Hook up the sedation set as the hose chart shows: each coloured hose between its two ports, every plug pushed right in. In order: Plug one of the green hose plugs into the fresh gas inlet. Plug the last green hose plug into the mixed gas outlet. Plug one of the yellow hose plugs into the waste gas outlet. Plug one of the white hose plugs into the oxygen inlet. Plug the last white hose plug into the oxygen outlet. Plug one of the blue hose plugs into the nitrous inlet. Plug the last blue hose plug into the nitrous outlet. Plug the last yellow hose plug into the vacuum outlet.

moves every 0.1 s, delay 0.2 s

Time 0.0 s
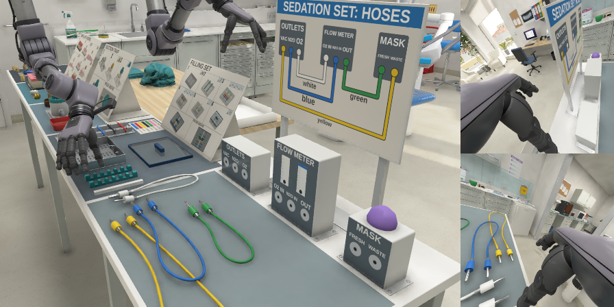C523 R410610488527591469490471405096t515488623i526605624m505606625r484606622l460602603e342556584 L508547561502597477401506516096t515512623i526395624m505394625r484394622l460398603e437551622

hold
R500497500 L500497500
R500491500e500491500 L500491500e500491500
R500483500e500482500 L500482500e500482500
R500476500e500478500 L500476500e501477499
R500475500e500479501 L500475500e501478498
R500477500e500480501 L500477500e501479498
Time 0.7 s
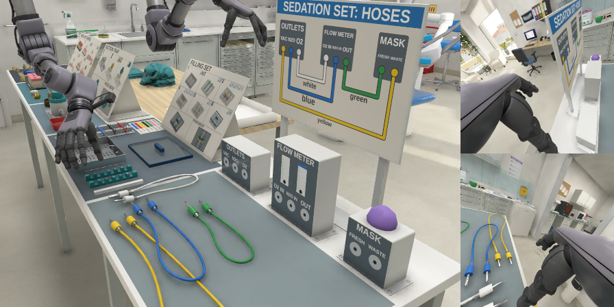C523 R410603488527591469489471405096t515488623i526605624m505606625r484606622l460602603e342550584 L508540561502597477401506516096t515512623i526395624m505394625r484394622l460398603e438545621

R500479500e500480500 L500480500e500480499
R500482500e500479500 L500482500e499480501
R500489500e501481498 L500488500e498483504
hold
L500500500
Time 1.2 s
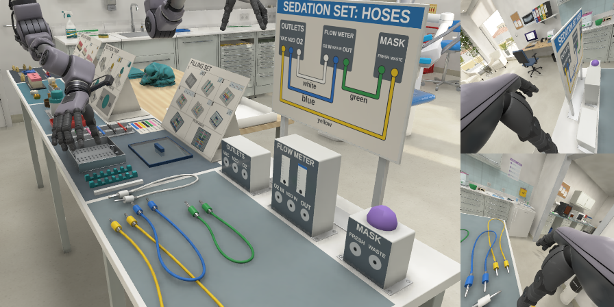C523 R410593488527591469490471405096t515488623i526605624m505606625r484606622l460602603e342539584 L508530561502597477401506516096t515512623i526395624m505394625r484394622l460398603e438534621

hold
hold
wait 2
Rr500495501
Rr502472499l503485506
Rr505441477l510455501
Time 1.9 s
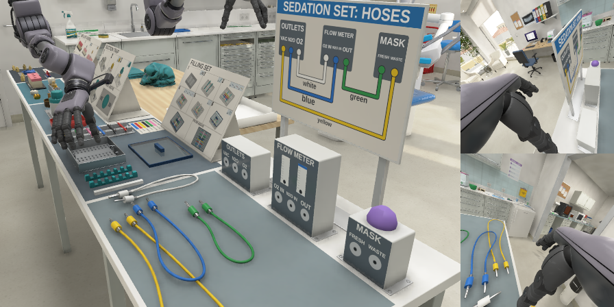C523 R410593488527591469490471405096t515488623i526605624m505606625r484605622l460602603e342538584 L508530561502597477401506516096t515512623i526395624m505394625r484394622l460398603e437534622

Rr504442451l513438477
Rr502467452l509454453
Rr500492468
hold
Rr500500494l500500495
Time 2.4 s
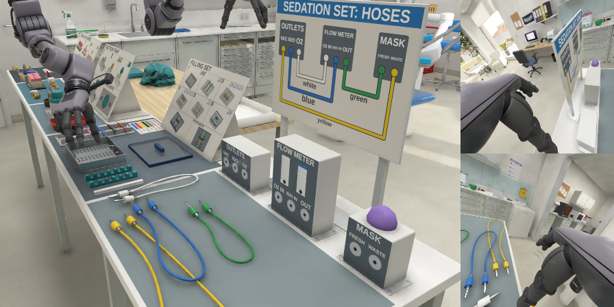C523 R410593488527591469490471405096t515488623i526605624m505606625r489540572l473536567e342538584 L508530561502597477401506516096t515512623i526395624m505394625r484394622l460398603e437534622

Rl500501496
R498499499499500500500r500500499
R494497496496501499500
R488495493493502498500
R484493490490502497500
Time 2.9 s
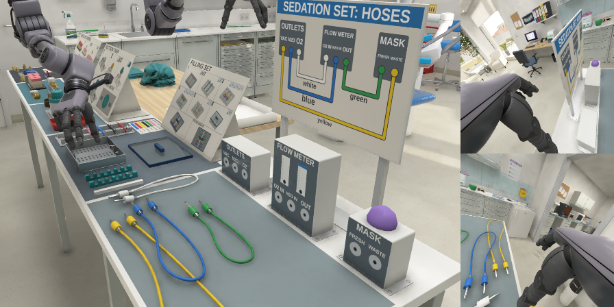C523 R409592487528590467489469406096t515488623i526605624m505606625r489540566l473538560e342538584 L508530561502597477401506516096t515512623i526395624m505394625r484394622l460398603e438534622

R481490488487501496500
R479487489484500495500
R479484492483497494500
R479482496483494494500
R480481500484490493500
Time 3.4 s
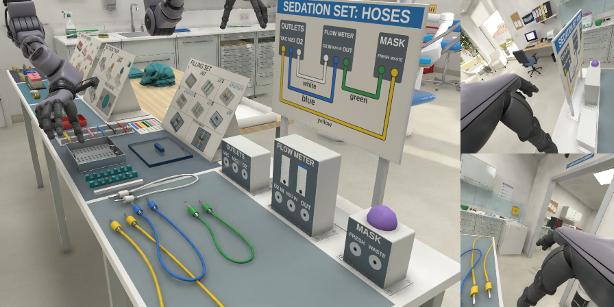C523 R399586481535577446485448416096t515488623i526605624m505606625r489540566l473538559e334539587 L509530561502597477401506516096t515512623i526395624m505394625r484394622l460398603e438534622

R484483506487486494500
R486486513490482495500
R487490520494479497500
R487496525500478499500e472495512
R485502528505479502500e474494512
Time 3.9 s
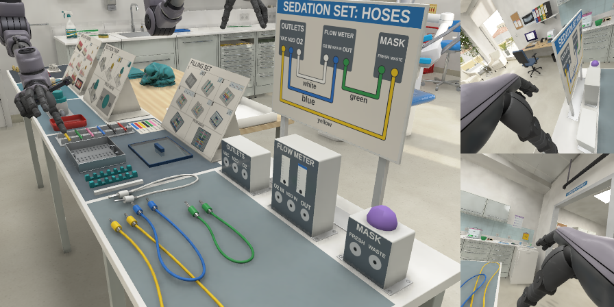C523 R391577486558560446502432427096t515488623i526605624m505606625r489540566l473538559e319538593 L509530561502597477401506516096t515512623i526395624m505394625r484394622l460398603e438534622

R482508531510480505500
R478512531513483508500
R473515530516487511500
R470516528517491514500
R467514524517495515500
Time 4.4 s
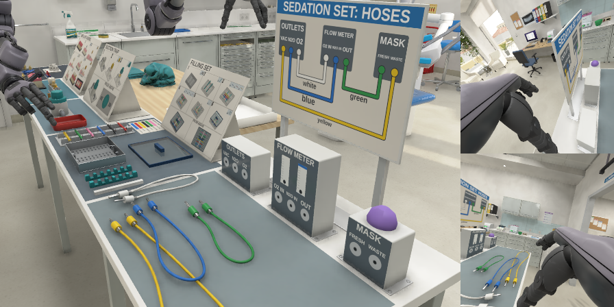C523 R380583503564575480535450421096t515488623i526605624m505606625r489540566l473538559e304534599 L508530561502597477401506516096t515512623i526395624m505394625r484394622l460398603e438534622

R467512519515499514500
R467510515513501514500
R469508512511503514500
R473505509509504512500
R479503507506504509500
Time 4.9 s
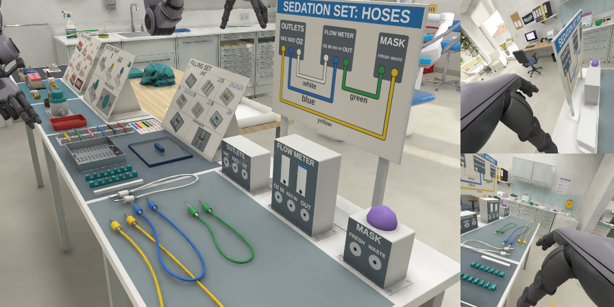C523 R361589514541591504546483413096t515488623i526605624m505606625r489540566l473538559e293530602 L508530561502597477401506516096t515512623i526395624m505394625r484394622l460398603e438534622

R486501504504503506500
R492501502502502504500
hold
hold
hold
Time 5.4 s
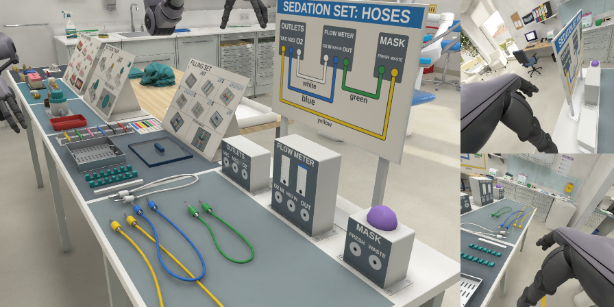C523 R354590516532594508543494410096t515488623i526605624m505606625r489540566l473538559e290528603 L508530561502597477401506516096t515512623i526395624m505394625r484394622l460398603e437534622

B500499501
B501496506
B502492512
B502487518
B503482524
B504478530
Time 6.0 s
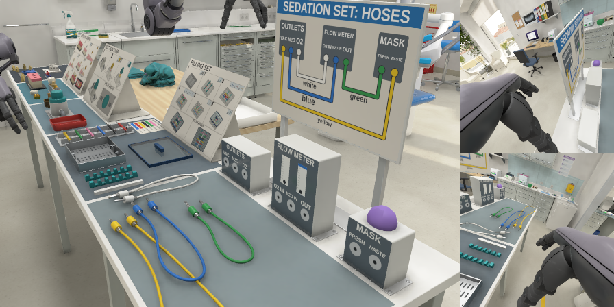C523 R355590514531594509545494411096t515488623i526605624m505606625r489540566l473538559e289528598 L508530563503597477401506514096t515512623i526395624m505394625r484394622l460398603e435534622

B505475536
B506471542
B507466548
B508463552
B508460556
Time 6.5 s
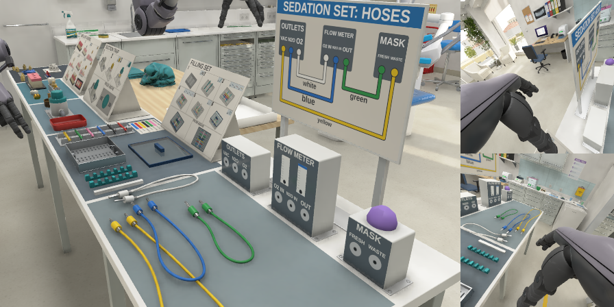C523 R361591503530595513556494418096t515488623i526605624m505606625r489540566l473538559e283528576 L506530572506597478400506500096t515512623i526395624m505394625r484394622l460398603e425534620

B509457562
B510454565
B512450570
B512448574
B512447576
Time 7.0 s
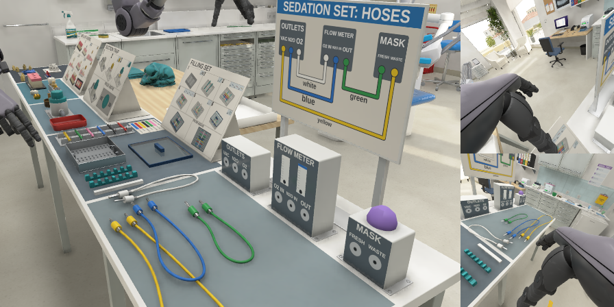C523 R373591486526595520574494432096t515488623i526605624m505606625r489540566l473538559e281528538 L499530586510597480403506478096t515512623i526395624m505394625r484394622l460398603e409534615

B513445579
B514442582
B514441583
B514442583
B514442584
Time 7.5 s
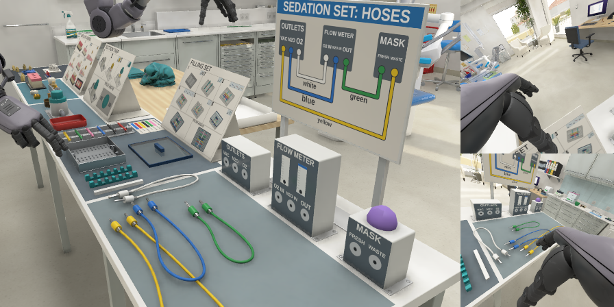C523 R395590469519595526590494457096t515488623i526605624m505606625r489540566l473538559e292528491 L486530601516597483414506450096t515512623i526395624m505394625r484394622l460398603e390534602

B515440586
B515439586
B514441584
B514442582
B514443582
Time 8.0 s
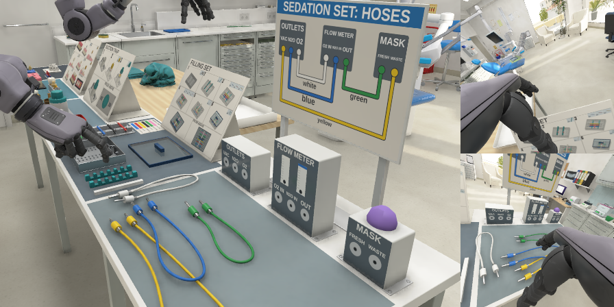C523 R423590458510595531599494488096t515488623i526605624m505606625r489540566l473538559e318528447 L467530613521597489434506425096t515512623i526395624m505394625r484394622l460398603e376534584

B514444581
B513446577
B512446577
B511449571
B511452569
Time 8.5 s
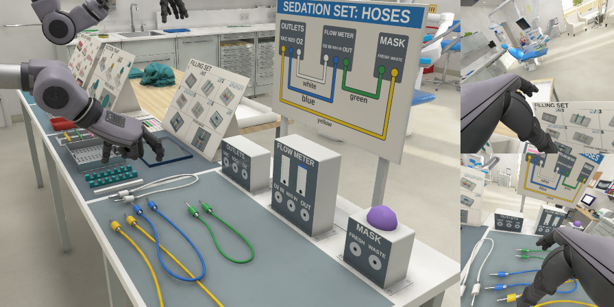C523 R451590457500595532598494518096t515488623i526605624m505606625r489540566l473538559e354528416 L447530618523597496459506409096t515512623i526395624m505394625r484394622l460398603e369534563

B511454566
B509458559
B508461554
B507465550
B507468546
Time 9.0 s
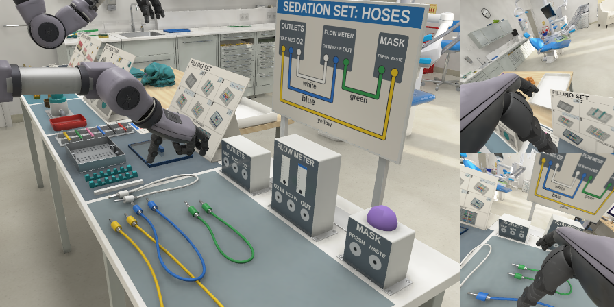C523 R473590463492595532591494542096t515488623i526605624m505606625r489540566l473538559e388528399 L430530617523597502483506402096t515512623i526395624m505394625r484394622l460398603e368534546

B506472541
B505476535
B503480528
B502484522
B502488516
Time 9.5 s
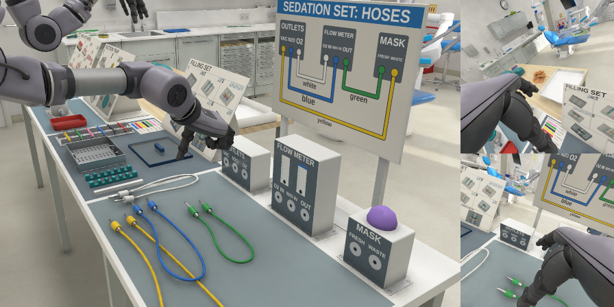C523 R486590469487595530583494556096t515488623i526605624m505606625r489540566l473538559e411528393 L419530615522597505499506400096t515512623i526395624m505394625r484394622l460398603e369534535

B501493510
hold
hold
hold
hold
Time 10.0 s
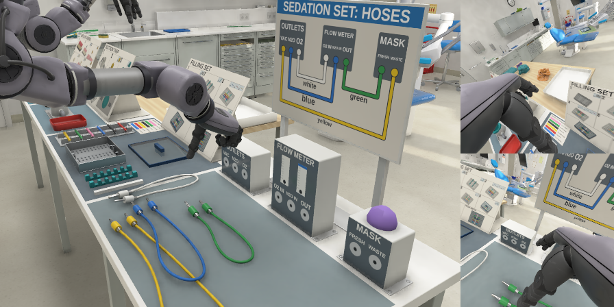C523 R489590471486594529581494559096t515488623i526605624m505606625r489540566l473538559e416528392 L416530614522597506503506400096t515512623i526395624m505394625r484394622l460398603e370534533

hold
R500502500 L500502500
R500509500e500509500 L500509500e500509500
R500517500e500518500 L500517500e500518500
R500523500e500522500 L500523500e499522500
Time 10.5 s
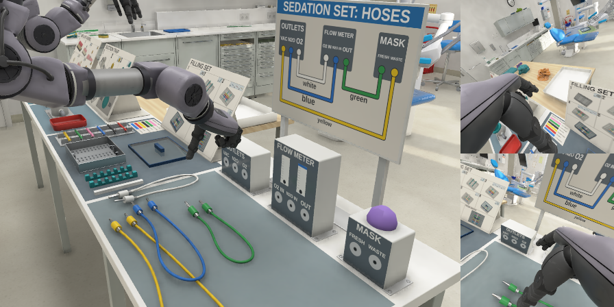C523 R489592471486594530581494559096t515488623i526605624m505606625r489540566l473538559e416529392 L416532614522597506503506400096t515512623i526395624m505394625r484394622l460398603e370535533

R500526500e500522502 L500525500e498522498
R500525500e500522502 L500525500e498522498
R500521500e500521500 L500521500e500521500
R500516500e500519498 L500517500e501520501
R500511500e500517497 L500512500e503517503
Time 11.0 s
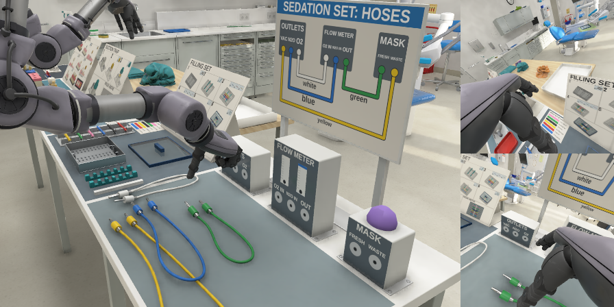C523 R489605471486594530581494559096t515488623i526605624m505606625r489540566l473538559e416541393 L416544614522597506503506400096t515512623i526395624m505394625r484394622l460398603e369547532

hold
hold
hold
hold
hold
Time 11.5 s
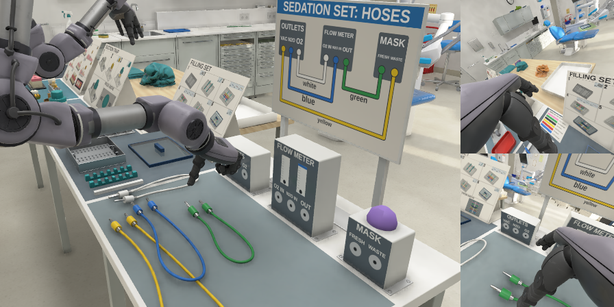C523 R489608471486595529581494559096t515488623i526605624m505606625r489540566l473538559e416545392 L416547614522597506503506400096t515512623i526395624m505394625r484394622l460398603e370551533

R501506498500501500500t500503501i500498501m500497500
R502513497499503500500t500506501i499494501m500494500
R503521496499504499500t500509501i499491501m500491500
R503525497499505499500t500510500i499490500m500490500
R501521498499505499500t500510500i499490500m500489500
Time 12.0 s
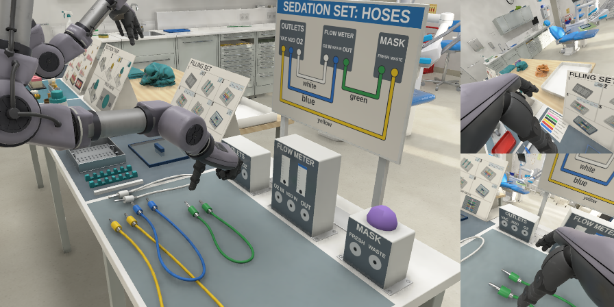C523 R490613470487595529583494556091t515494624i525599626m505600625r489540566l473538559e415547394 L416547614522597506503506400096t515512623i526395624m505394625r484394622l460398603e370551533

R499514500t500510500i499490500m500489500
R499507500499501500500t500511500i499490500m500489500
Rt500511500i499490500m500489500
Rt500512500i499489500m500489500
Rt500511500i499489500m500489500
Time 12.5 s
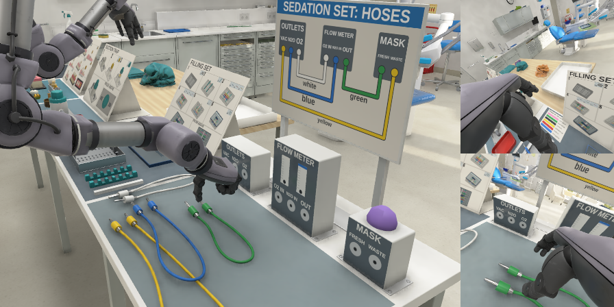C523 R491619469489595528585494552058t515510624i524583626m505583625r489540566l473538559e413548398 L416547614522597506503506400096t515512623i526395624m505394625r484394622l460398603e370551533

Rt500510500i499489500m500489500
Rt500508500i499495500m500495500
Rt500502500i500496500m500496500
Rt500503500m500498500
R500501501t500503499i500496499m500497499
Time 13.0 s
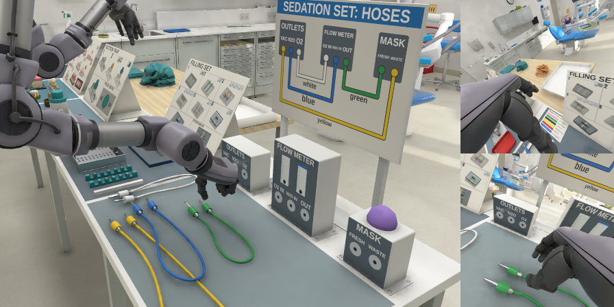C523 R491619469489595528585494552031t515523624i522569626m505570625r489540566l473538559e413548398 L416547614522597506503506400096t515512623i526395624m505394625r484394622l460398603e370551533

R498505504t499500500i500499500m500499500
R496511507t500501500
R493519512
R492524515500500499500
R493522514
R494518509
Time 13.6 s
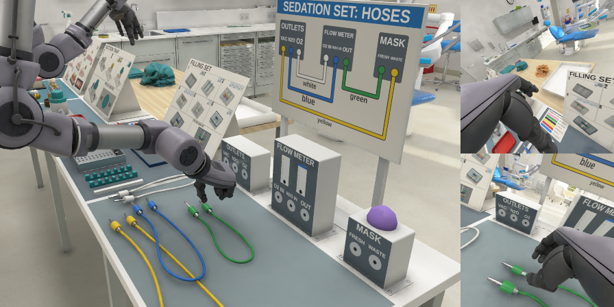C523 R488626473489595528585494552028t515525624i522568626m505568625r489540566l473538559e411551406 L416547614522597506503506400096t515512623i526395624m505394625r484394622l460398603e370551533

R497512505
R498507503
R499503502
R500501500
hold
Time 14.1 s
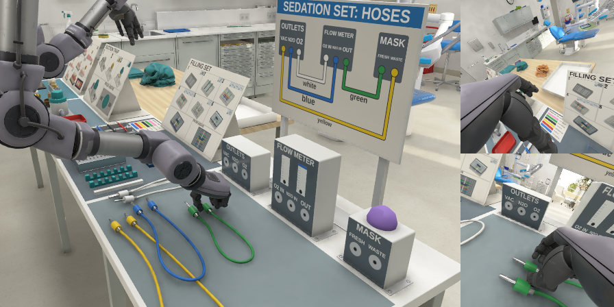C523 R486633477490595528585493552028t515526624i522568626m505568625r489540566l473538559e410553411 L416547614522597506503506400096t515512623i526395624m505394625r484394622l460398603e370551533

hold
hold
R500501500
R500502500
R500502500
R500503500
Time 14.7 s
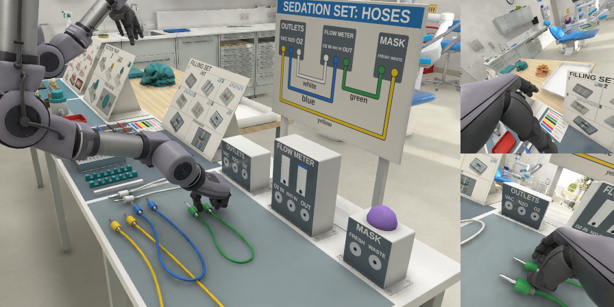C523 R486633477490595528585493552028t515526624i522568626m505568625r489540566l473538559e410553411 L416547614522597506503506400096t515512623i526395624m505394625r484394622l460398603e370551533

hold
R500502500
R500502500
R500503500
hold
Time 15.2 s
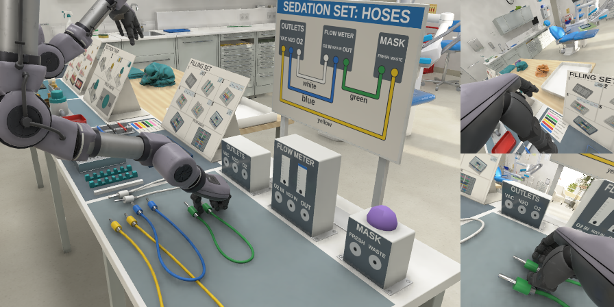C523 R486635477490595528585494552028t515526624i522568626m505568625r489540566l473538559e411553412 L416547614522597506503506400096t515512623i526395624m505394625r484394622l460398603e370551533

R499502500
R499503500
R500500500
R499500500
hold
hold
